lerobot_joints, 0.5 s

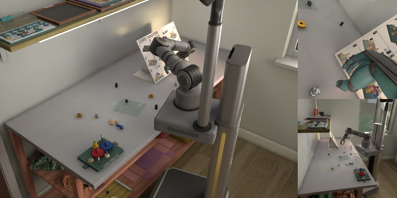R joints 24 73 -70 98 105 91 -127, 282 -386 81, 0 1 -100, 100 10 0, 29, tips 12 18 105, 20 60 106, 5 60 105. Torso joints 568. Base. Camera -271 1338 1110, 31 -76 -57, -92 -38 0
{"j1.pos": 24.3, "j2.pos": 73.1, "j3.pos": -69.9, "j4.pos": 97.6, "j5.pos": 105.2, "j6.pos": 90.5, "j7.pos": -127.2, "grip.pos": 36, "thumb_x.pos": 12.3, "thumb_y.pos": 18.5, "thumb_z.pos": 104.7, "index_x.pos": 20.3, "index_y.pos": 59.7, "index_z.pos": 105.5, "middle_x.pos": 5.1, "middle_y.pos": 60.1, "middle_z.pos": 105.3, "t1.pos": 567.7, "forward.pos": 0.0, "left.pos": 0.0, "turn_left.pos": 0.0}

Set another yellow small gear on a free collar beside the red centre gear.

{"j1.pos": 52.0, "j2.pos": 81.5, "j3.pos": -68.3, "j4.pos": 63.2, "j5.pos": 106.2, "j6.pos": 89.8, "j7.pos": -115.5, "grip.pos": 36, "thumb_x.pos": 12.5, "thumb_y.pos": 19.0, "thumb_z.pos": 104.7, "index_x.pos": 20.3, "index_y.pos": 59.4, "index_z.pos": 105.5, "middle_x.pos": 5.1, "middle_y.pos": 59.8, "middle_z.pos": 105.3, "t1.pos": 567.5, "forward.pos": 0.1, "left.pos": 0.0, "turn_left.pos": 0.0}
